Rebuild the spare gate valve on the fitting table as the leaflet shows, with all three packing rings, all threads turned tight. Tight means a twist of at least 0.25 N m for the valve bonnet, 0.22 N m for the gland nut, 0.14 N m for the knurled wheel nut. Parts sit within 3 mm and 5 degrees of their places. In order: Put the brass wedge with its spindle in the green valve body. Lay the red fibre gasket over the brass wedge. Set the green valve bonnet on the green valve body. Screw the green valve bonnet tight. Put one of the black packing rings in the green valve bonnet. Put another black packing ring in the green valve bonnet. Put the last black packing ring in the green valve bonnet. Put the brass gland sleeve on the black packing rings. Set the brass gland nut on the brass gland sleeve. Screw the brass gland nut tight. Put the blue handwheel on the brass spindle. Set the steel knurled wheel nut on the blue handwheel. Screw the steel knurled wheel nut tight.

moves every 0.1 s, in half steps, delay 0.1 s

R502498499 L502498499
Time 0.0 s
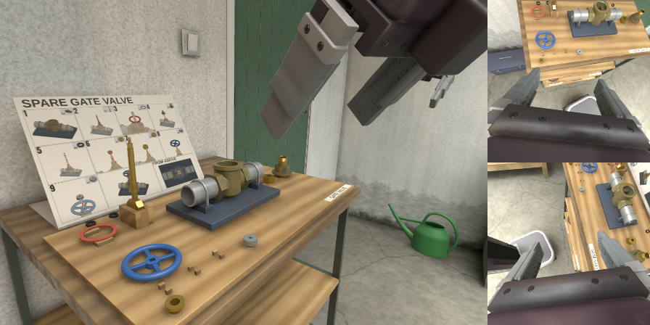C516 R587505407444573460428480566094e621394422 L518508316468573560585495552094e542396281

B504501496
B516502484
B531504469
B545506456
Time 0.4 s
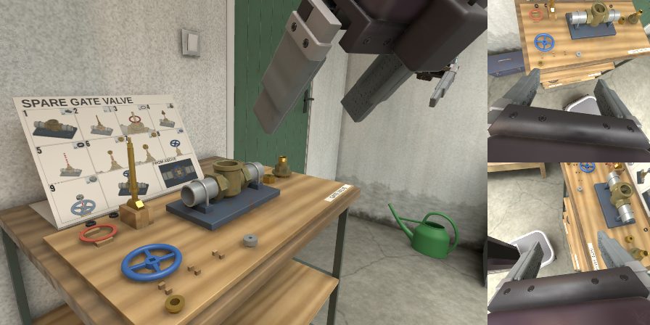C516 R587505409442573462430479568094e621394423 L516507319469573561587496549094e539396283

B553507448
B557507444
B555506446
B548506452
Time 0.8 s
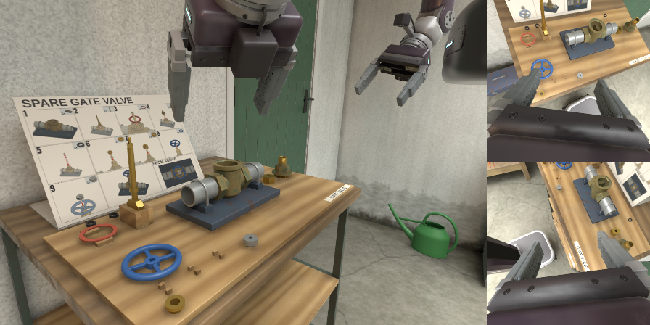C516 R576505421438573471441480578094e614394429 L492508343480574565593495536094e513396302

B535504464
R510498497 B520503479
hold
hold
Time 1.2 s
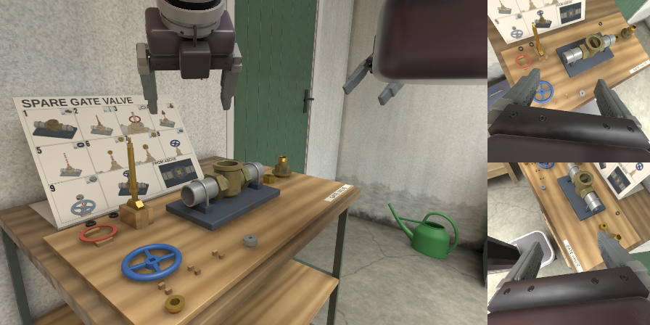C516 R573505429436573477448481583094e611394434 L482508360486574566596495527094e496396319

hold
hold
hold
L495502504
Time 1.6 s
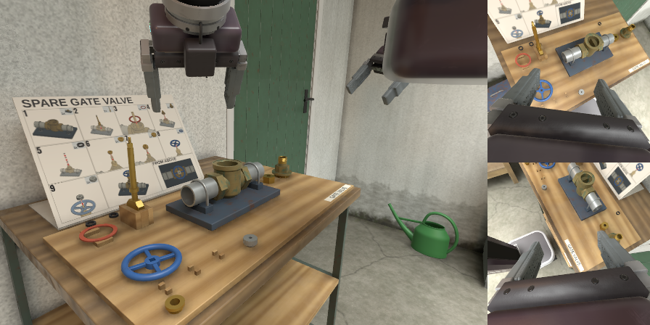C516 R574505428435573477448480583094e610394434 L483507358485573566596495527094e496396319

hold
hold
hold
L490508506501502502460
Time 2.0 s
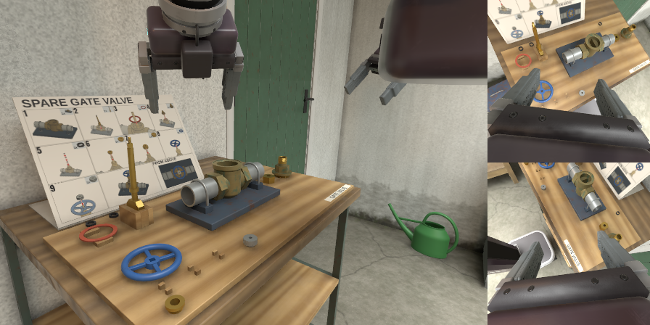C516 R573505428436573477448480583094e610394434 L482508359485574566596495527094e496396319

L473518518501506502460
L454530529501510502470
L439540537501512502500
L432546543503514503500
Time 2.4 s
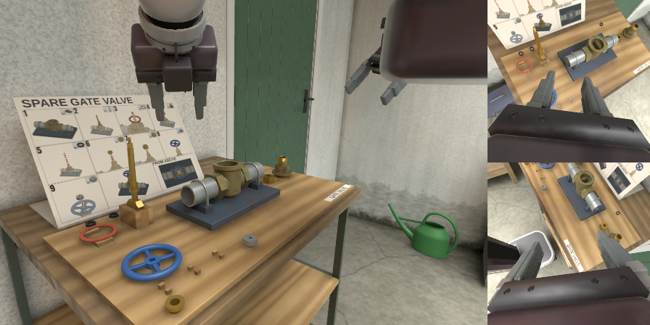C516 R573505428435573477448480583094e610394434 L475513363488573567597496522047e491400322

L429546543504514505500
L427546544504514505500
L428546546504514505500
L432544543504512505500
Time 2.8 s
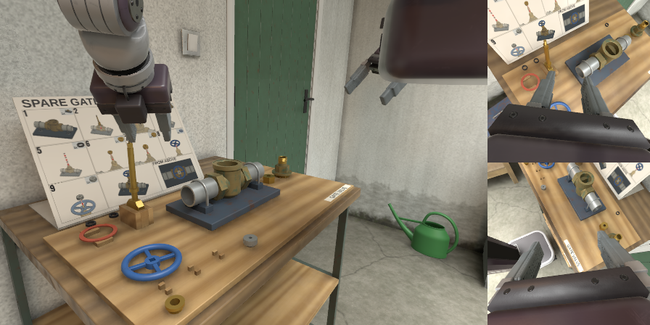C516 R573505428436573477448480583094e610394434 L460523373494571570599497511047e481413327

L438540538502510506500
L453530528502508506500
L469518519503506503500
L484508509
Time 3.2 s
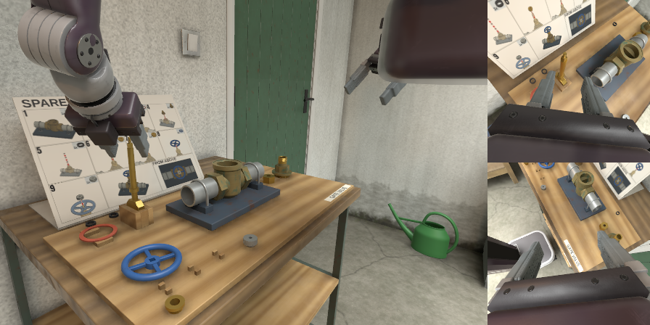C516 R573505428436573477448480583094e610394434 L448531380498570572600499503047e475426331

hold
hold
hold
hold
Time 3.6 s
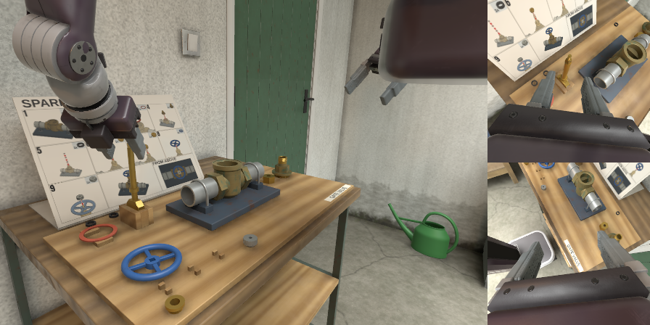C516 R573505428436573477448480583094e610394434 L447532381498569572600500503047e474428332

hold
L502496499
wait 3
L498506510
L497516521
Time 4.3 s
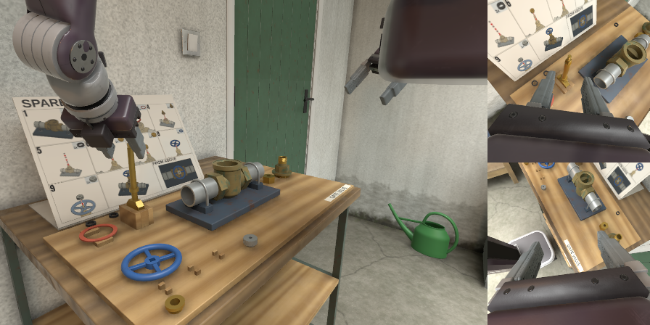C516 R573505428436573477448480583094e610394434 L447532381498569572600500503047e474428332

L498524531
L497524534
L498522531
L497516524
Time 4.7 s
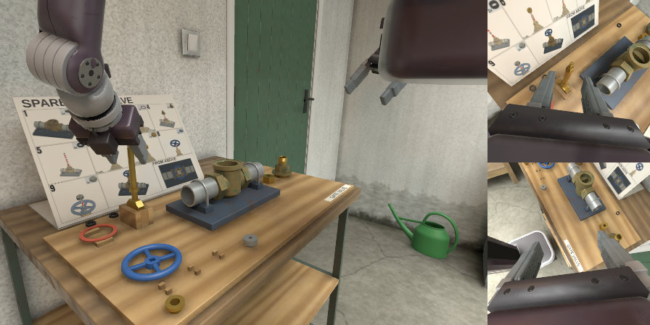C516 R573505428436573477448480583094e610394434 L446537387498570572600499503047e474433336

L498508513
L500502503
hold
L503498497498500501460
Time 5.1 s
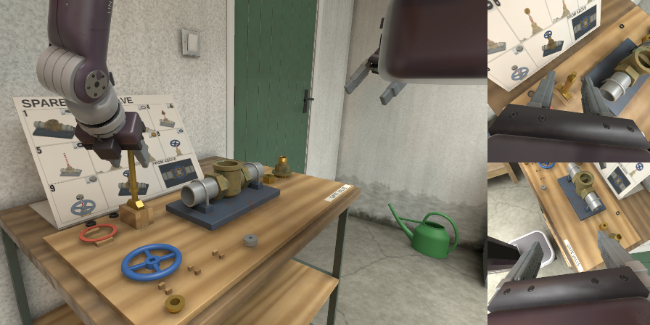C516 R573505428436573477448480583094e610394434 L445539391498570572600500503047e474436339

L502498499498500501460
L502498499500500500462
hold
L502496499
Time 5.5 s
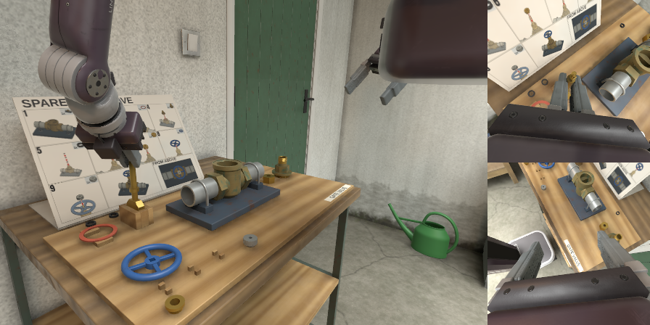C516 R573505428436573477448480583094e610394434 L445539391498570571600500503011e474436339

L502478499
L502454499
L502426499
L506410500
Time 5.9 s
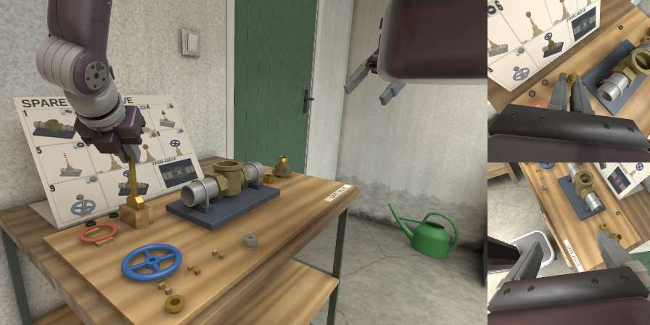C516 R573505428436573477448480583094e610394434 L445535391498570571600500503011e475432339

L519408510
L538416523
L563426536
L579434546
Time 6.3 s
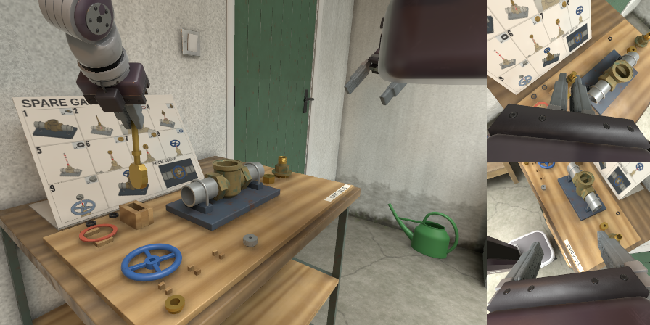C516 R573505428436573477448480583094e610394434 L449518393498570571600500503011e481416339

L591446551
L595456553
L598470553502500499500
L598482553
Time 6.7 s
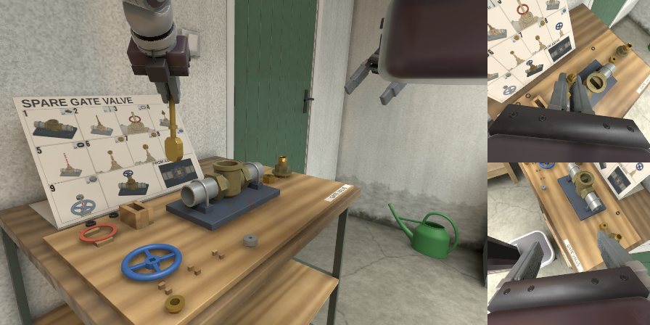C516 R573505428436573477448480583094e610394434 L466507403497570571600500503011e494404345

L594498551502500499500
L587510546e543504547
L568514533e532510541
L547512521e522510529
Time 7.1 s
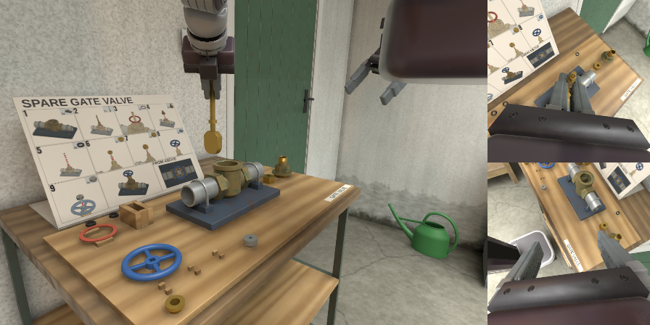C516 R573505429436573477448480583094e610394434 L486507414497570571600500504011e505402354

L523506509e510508515
Le504504505
L500496497
hold
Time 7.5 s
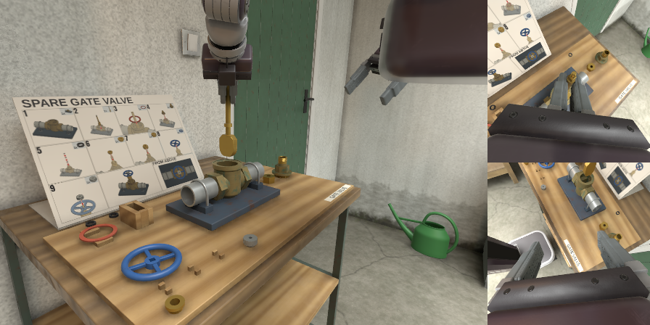C516 R573505429436573477448480583094e610394434 L492509418498570571600500504011e508403358

L500500497
L500516494
L499534493
L499548493
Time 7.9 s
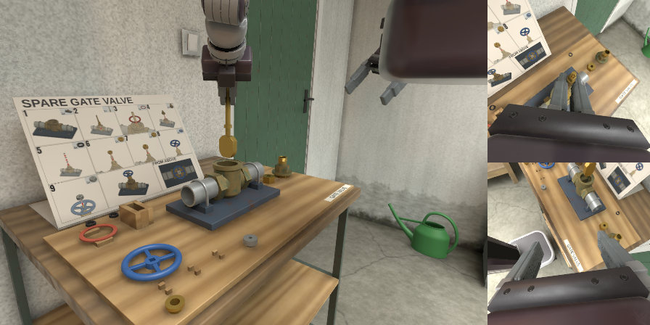C516 R573505429435573477448480583094e610394434 L492510418498570571600500503011e508404358

L499554493500498500500
L500556494
L502556496
L502548496
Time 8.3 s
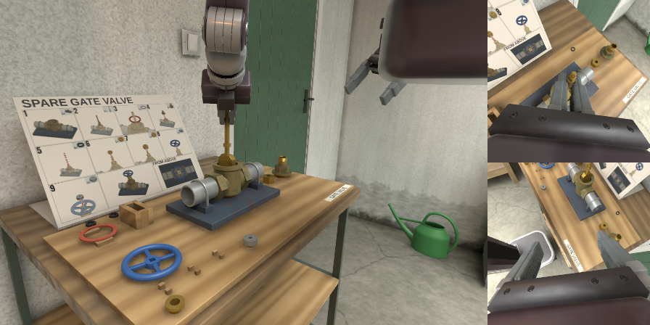C516 R573505429436573477448480583094e610394434 L491522417497570572600500504011e504414363

L500540494
L502524496
L500510497501500502500
L502502496
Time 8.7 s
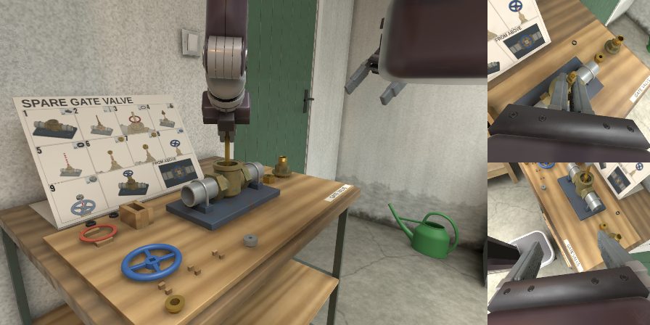C516 R573505429436573477448480583094e610394434 L491531417497570572600500504011e501422365

hold
hold
L500504497498500501533
hold
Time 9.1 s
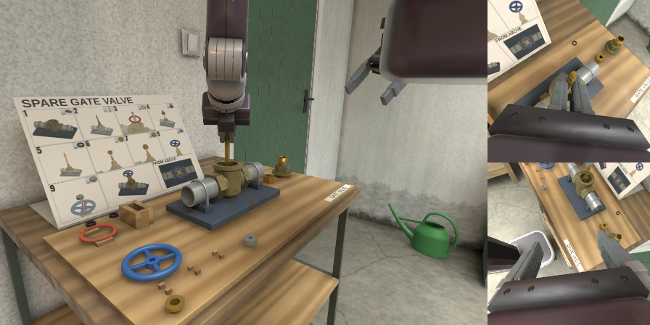C516 R573505428435573477448480583094e610394434 L491531417497569572600500504011e501423365

L500502497500500500500
hold
L500494494
L503482482
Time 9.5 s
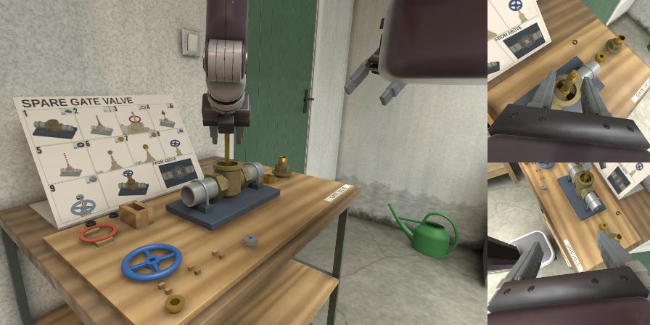C516 R573505429436573477448480583094e610394434 L491532417497570572600500504044e501423365

L501470467
L491460447
L475460431500498500538
L447484429500494500500
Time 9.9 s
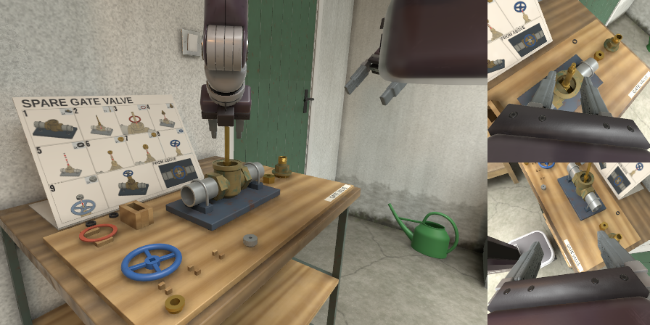C516 R573505429435573477448480583094e610394434 L491526411497570572600500504044e500418361

L423516435500488500500
L408534442503486500500e434536457
L406540446503486500500
L407544448501484502500
